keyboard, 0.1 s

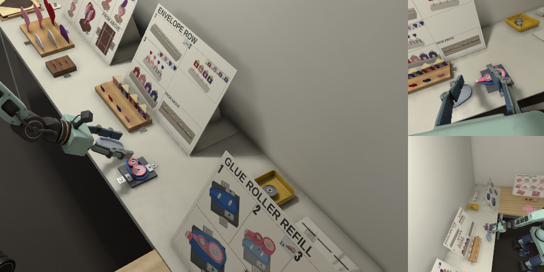R -186 978 920, 70 60 38, 48 0 -88, 72. Camera 1055, 4 71 70, 100 -5 0

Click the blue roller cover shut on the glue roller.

> a4 w6 e4
